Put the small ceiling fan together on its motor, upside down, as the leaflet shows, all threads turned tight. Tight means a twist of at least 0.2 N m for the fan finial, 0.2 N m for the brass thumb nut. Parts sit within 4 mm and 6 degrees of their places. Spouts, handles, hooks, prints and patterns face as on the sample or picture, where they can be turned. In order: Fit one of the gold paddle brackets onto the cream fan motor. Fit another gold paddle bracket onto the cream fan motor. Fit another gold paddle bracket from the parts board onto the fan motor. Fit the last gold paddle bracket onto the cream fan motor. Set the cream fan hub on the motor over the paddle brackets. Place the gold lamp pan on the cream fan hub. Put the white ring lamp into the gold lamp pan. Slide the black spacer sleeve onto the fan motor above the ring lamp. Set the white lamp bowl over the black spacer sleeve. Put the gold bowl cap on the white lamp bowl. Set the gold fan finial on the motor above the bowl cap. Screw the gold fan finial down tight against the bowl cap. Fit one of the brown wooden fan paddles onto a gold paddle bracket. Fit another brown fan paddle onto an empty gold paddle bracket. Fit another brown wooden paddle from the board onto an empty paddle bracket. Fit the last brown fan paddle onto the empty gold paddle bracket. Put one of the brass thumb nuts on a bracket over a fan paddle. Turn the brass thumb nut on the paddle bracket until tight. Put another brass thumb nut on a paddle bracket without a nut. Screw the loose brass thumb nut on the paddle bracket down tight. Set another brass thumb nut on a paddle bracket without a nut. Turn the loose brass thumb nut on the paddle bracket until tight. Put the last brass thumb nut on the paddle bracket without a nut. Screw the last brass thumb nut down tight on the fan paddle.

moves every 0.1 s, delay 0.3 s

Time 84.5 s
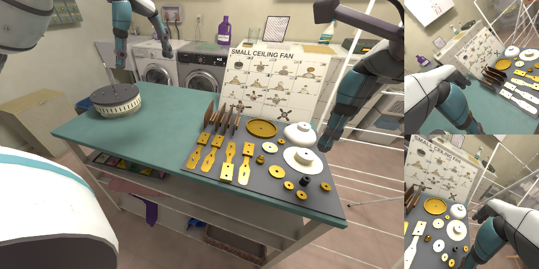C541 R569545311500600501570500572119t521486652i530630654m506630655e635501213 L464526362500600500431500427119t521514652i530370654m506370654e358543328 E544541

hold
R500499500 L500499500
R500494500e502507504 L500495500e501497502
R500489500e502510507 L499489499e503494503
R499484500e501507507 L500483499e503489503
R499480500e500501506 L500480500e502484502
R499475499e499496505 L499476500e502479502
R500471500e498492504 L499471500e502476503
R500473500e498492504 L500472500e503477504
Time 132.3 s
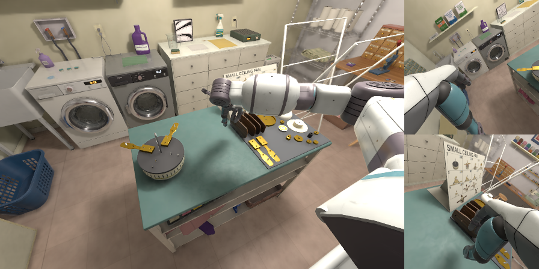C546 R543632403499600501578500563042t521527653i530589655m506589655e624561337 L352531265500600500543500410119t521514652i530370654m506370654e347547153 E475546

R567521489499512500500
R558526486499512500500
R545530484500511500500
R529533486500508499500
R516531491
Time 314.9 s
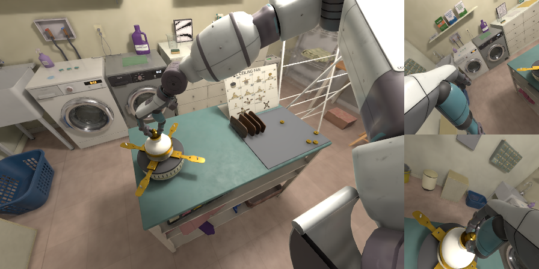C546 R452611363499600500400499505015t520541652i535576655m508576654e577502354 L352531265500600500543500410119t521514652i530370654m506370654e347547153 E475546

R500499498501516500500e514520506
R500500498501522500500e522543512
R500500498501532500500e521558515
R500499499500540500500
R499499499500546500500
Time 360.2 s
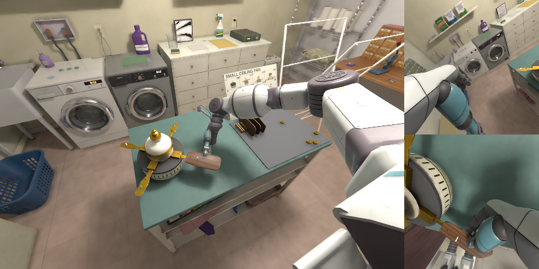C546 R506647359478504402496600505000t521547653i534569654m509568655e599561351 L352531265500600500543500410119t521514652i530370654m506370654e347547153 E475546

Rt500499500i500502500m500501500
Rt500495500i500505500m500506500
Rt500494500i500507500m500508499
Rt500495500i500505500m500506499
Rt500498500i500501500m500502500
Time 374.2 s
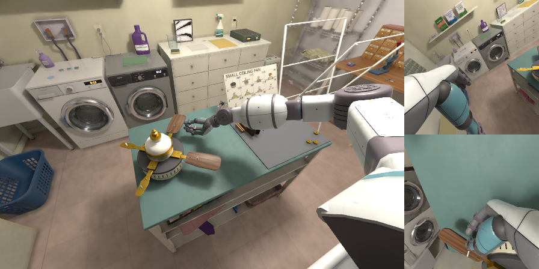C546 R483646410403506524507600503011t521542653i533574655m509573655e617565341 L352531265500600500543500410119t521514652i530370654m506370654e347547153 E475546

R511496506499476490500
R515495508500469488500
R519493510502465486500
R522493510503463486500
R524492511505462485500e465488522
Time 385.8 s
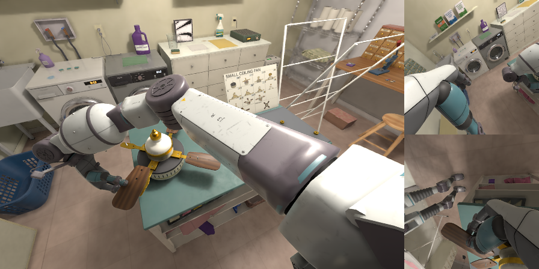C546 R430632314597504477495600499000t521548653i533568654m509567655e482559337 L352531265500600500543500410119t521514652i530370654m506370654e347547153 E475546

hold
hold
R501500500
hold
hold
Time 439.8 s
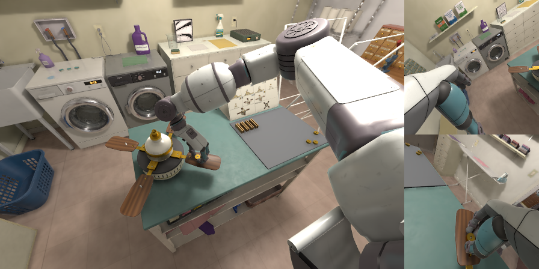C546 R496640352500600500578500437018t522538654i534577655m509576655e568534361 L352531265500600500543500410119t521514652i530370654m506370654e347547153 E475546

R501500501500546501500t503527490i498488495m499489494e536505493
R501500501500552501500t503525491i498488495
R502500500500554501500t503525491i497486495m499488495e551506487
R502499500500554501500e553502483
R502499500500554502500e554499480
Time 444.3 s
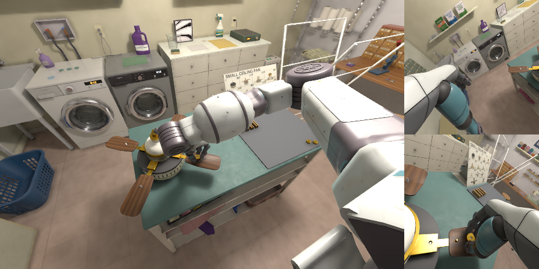C546 R496640352500600500571500570017t521538653i535576655m509575655e582558358 L352531265500600500543500410119t521514652i530370654m506370654e347547153 E475546

R501499499500461501500t501495500m500508500
R501499499500452501500t501498500i499503500e544477487
R502501499500446500500t501500500m500501500
R502500500500443501500m500499500e562477474
R502500500499443501500t500500501
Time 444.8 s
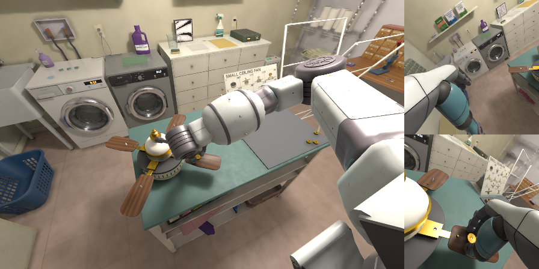C546 R496640352500600500539500592029t521533653i535582654m509583654e590552356 L352531265500600500543500410119t521514652i530370654m506370654e347547153 E475546

R502499500499444501500e556480470
R502500500499448501500m500499500
R501499501499453502500e528479481
R500499501499458502500
R500499501499463502500e499468498
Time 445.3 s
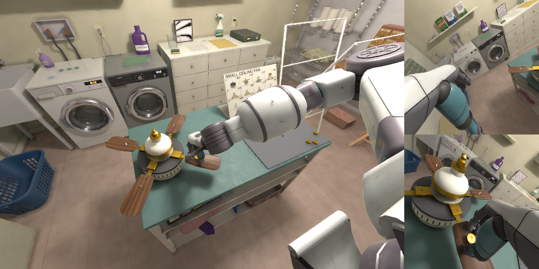C546 R496640352502600501447500585030t521533653i534583654m509584654e615541345 L352531265500600500543500410119t521514652i530370654m506370654e346547153 E475546

R500501501499473501500
R500499502499481501500
R500500501499484500500
R500499501499484500500e479468508
R500500501499484499500e482477507
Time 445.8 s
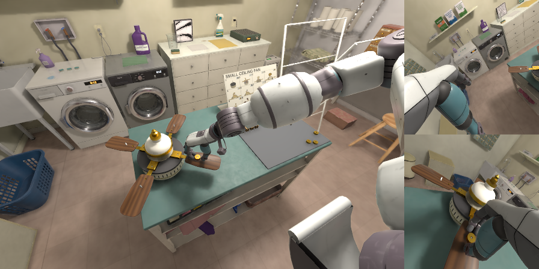C546 R497640352500600502405499531030t521533653i534583654m509583654e621528341 L352531265500600500543500410119t521514652i530370654m506370654e347547153 E475546

R500500501499485499500e488489505
R500501500499485500500e495500503
R500501500500483500500e504516501
R499499500500480500500e513531498
R501500499499479500500
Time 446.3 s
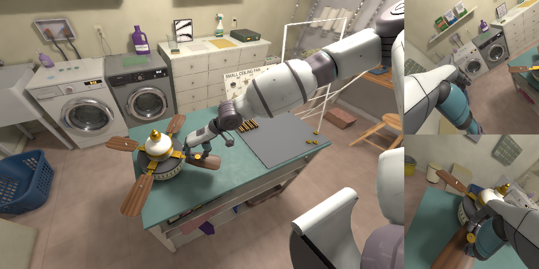C546 R497640352500600501400500504030t521533653i534583654m509583654e613517344 L352531265500600500543500410119t521514652i530370654m506370654e347547153 E475546

R501499500500479500500
R500501500500479500500
R499501501500474500500
R499500501499464500500e480516513
R499500501500456500500
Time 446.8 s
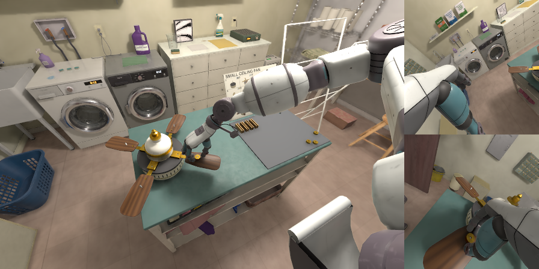C546 R497640352499600501403500474030t521533653i534583654m509583654e616529344 L352531265500600500543500410119t521514652i530370654m506370654e346547153 E475546

R499500501500450500500e457508522
R499500501500446499500
R498500501500443499500e442500523
R498501500500442498500e440497521
R498500500501442498500e441493517
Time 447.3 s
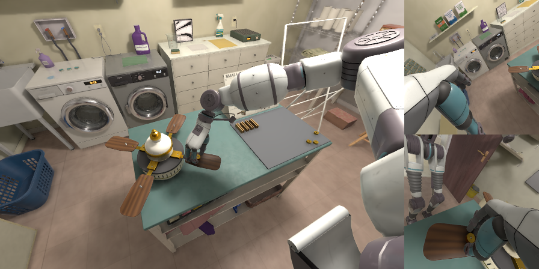C546 R497640352498600501441500419030t521533653i534583654m509583654e606536350 L352531265500600500543500410119t521514652i530370654m506370654e347547152 E475546

R499501500501444498500e446493513
R499500501501450498500
R500501500501457498500e464492506
R501501500502469499500
R501499501502481499500
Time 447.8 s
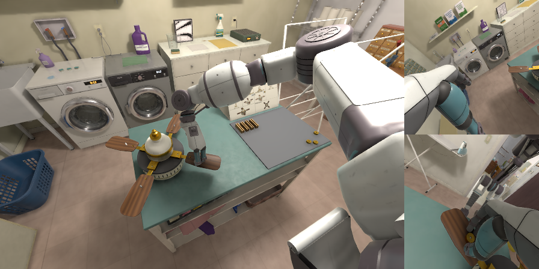C546 R496640352498600499536500407030t521533653i534583654m509583654e580536359 L352531265500600500543500410119t521514652i530370654m506370654e347547153 E475546

R501500501501491499500
hold
hold
hold
hold
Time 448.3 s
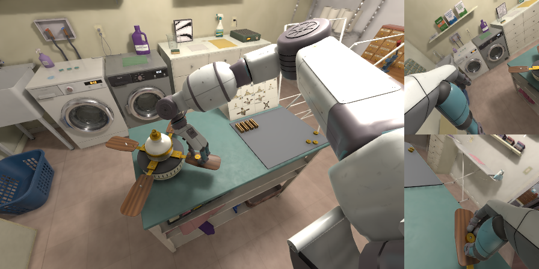C546 R496640353499600499575500434030t521533653i534583654m509583654e569534361 L352531265500600500543500410119t521514652i530370654m506370654e347547153 E475546

R500500500501501500500t500504500i500498501m500497501
R500500499t500506500i500497501m500496501
R500500499501502500500i500496500m500495500
R500501500500504500500t500505500i500494500m500494500
R500500501500507500500t500505500i500494500m500494500
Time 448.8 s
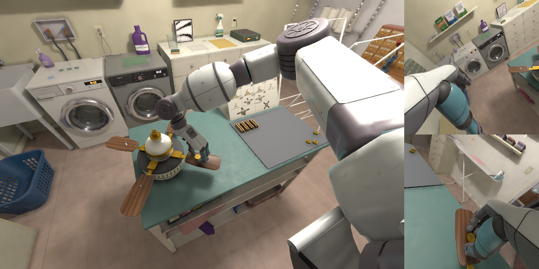C546 R496640353499600500575500434027t521534653i534582655m509582655e569534361 L352531265500600500543500410119t521514652i530370654m506370654e347547153 E475546

R500500501500512500500t500500499i500497500m500495500e506500500
R500500500500522500500t501505499i500497499m500498499
R501501500500532500500t502515495i499493497m500494496e523504497
R501500501500542501500t503524492i498488496m499490495
R501500501500549501500t503527491i498488496m499489495e543505490
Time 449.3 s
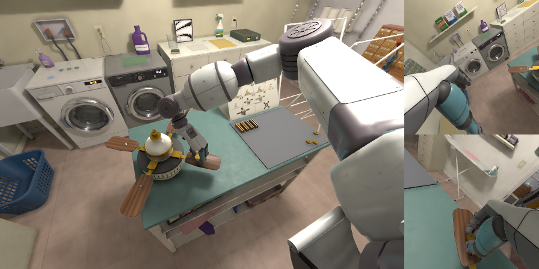C546 R496640352500600500566500425018t521539653i534577655m509576656e570534361 L352531265500600500543500410119t521514652i530370654m506370654e347547153 E475546

R502499501500553501500t503525491i497487496
R502499500500554501500e552502484
R502500499500554502500m500489495
R501499499500554502500e554498478
R501499499500554502500
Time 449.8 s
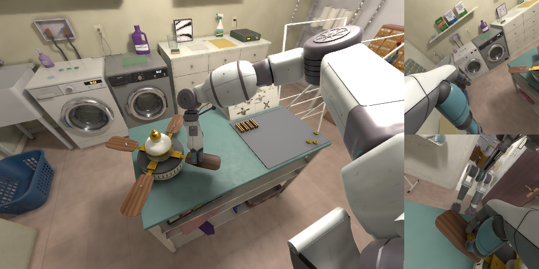C546 R497640353501600501492501400013t521542653i534576655m508574654e587536357 L352531265500600500543500410119t521514652i530370654m506370654e347547153 E475546

R501499499500553502500e545490477
R501499499500545502500
R501499499500536502500e522485486
R500500499501530501500
R500500499501528501500
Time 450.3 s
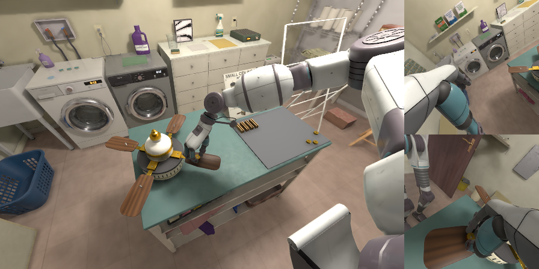C546 R497640353500600501416501446013t522542653i534577655m509574654e611534347 L352531265500600500543500410119t521514652i530370654m506370654e346547152 E475546

R500499499501524501500
R500499499500521500500e505492496
R500500499500520500500e513509493
R500500499500520500500e520525490
R500499499500521500500e520532489
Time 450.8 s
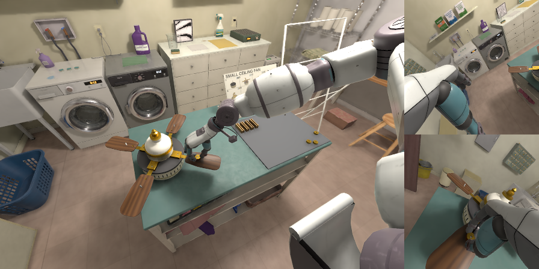C546 R497640352499600501400500493013t522542653i534577655m509574654e617525343 L352531265500600500543500410119t521514652i530370654m506370654e347547153 E475546

R500500499500524500500
R499500499501528500500
R499499499501530500500
R500499499501533500500
R499500499501538500500e491521506
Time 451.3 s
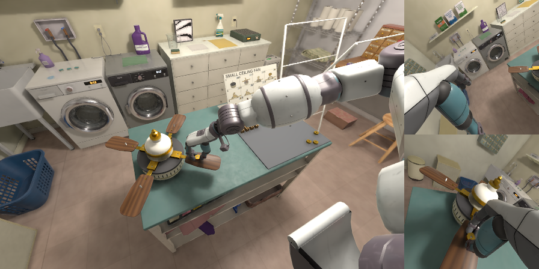C546 R497640352500600500405500531013t522542653i534576655m509574654e624535339 L352531265500600500543500410119t521514652i530370654m506370654e346547152 E475546

R499500500501543500500
R499499500501549500500e467519521
R499500500501552499500
R498500500501554499500e444521530
R498500500501554498500
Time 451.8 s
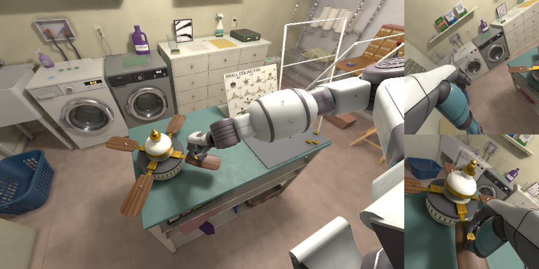C546 R497640352499600500443500582013t521541653i534576655m509574654e623547340 L352531265500600500543500410119t521514652i530370654m506370654e346547153 E475546

R498499500501554498500e439524524
R498499501500553498500
R499499501500548498500e451515514
R499500500500540498500e457497514
R499499501500528497500e466484512
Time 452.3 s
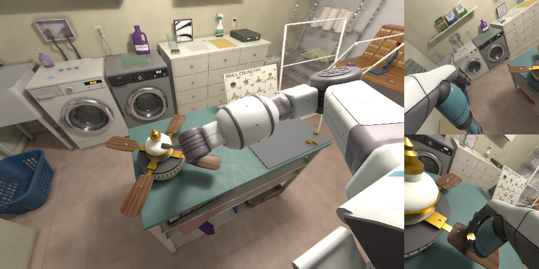C546 R497640352498600500533500595014t521541653i534576655m509574654e599558352 L352531265500600500543500410119t521514652i530370654m506370654e347547153 E475546

R499499501499518498500e477483509
R500499501499509498500
hold
hold
hold
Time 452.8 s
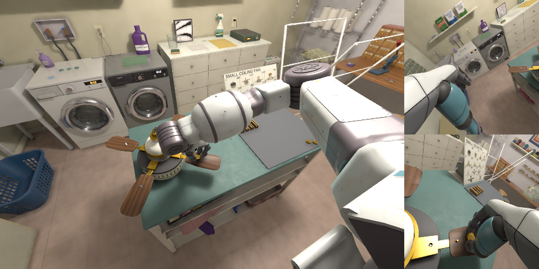C546 R497640352499600500577500564013t521541653i533576655m509574654e581558358 L352531265500600500543500410119t521514652i530370654m506370654e347547153 E475546

hold
R500500500500500500500
hold
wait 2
R500500500500500500500
hold
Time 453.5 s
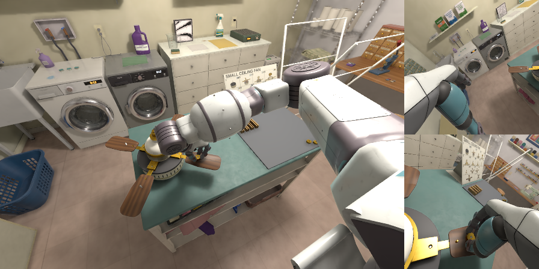C546 R497640352500600500577500563014t521541653i533576655m509574654e580557358 L352531265500600500543500410119t521514652i530370654m506370654e347547153 E475546

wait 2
Rt502517495i499491497m500493497e498495501
R500499501499499500500t500505499i500497499m500498499e497490502
R500499501499498500500t500499500i500501500m500501500e497487502
R500499501500496499500e498487502
R500499501500492500500i499501500m500501500e500489500
R500500500500487500500t500500499i500501500m500501500
R500500500500476500500t500498500i500504500m500503500
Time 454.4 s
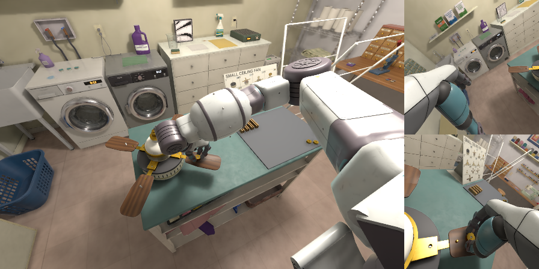C546 R497640352500600500577500564016t521540653i534577655m509575654e580554359 L353531265500600500543500410119t521514652i530370654m506370654e347547153 E475546

R500500500500465500500t500494500i500506500m500507500
R501500500500454500500i500504500m501508500
R501499500500447501500t500496500
R502499499500443501500m500501500e562480478
R502499500500442501500m500499500
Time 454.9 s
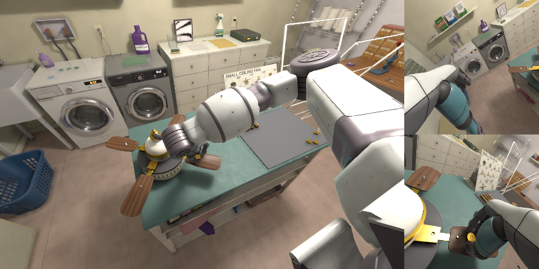C546 R496640352501600500551500586023t521537653i534581655m508579654e584549358 L352531265500600500543500410119t521514652i530370654m506370654e347547153 E475546

R502500500499442501500e562480469
R502500500499444502500
R501499501499448502500e539478476
R501501500499453502500
R500499501499459501500e504467495
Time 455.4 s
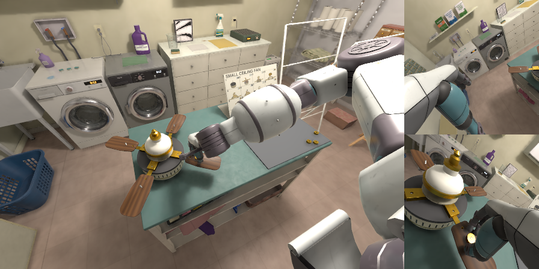C546 R497640352502600501458500591030t521533653i534583655m509583654e611539348 L352531265500600500543500410119t521514652i530370654m506370654e346547153 E475546

R500499502499470501500
R500499503499480501500
R500501501498485500500
R500499501499485500500e483475506
R500499501499485500500e488485504
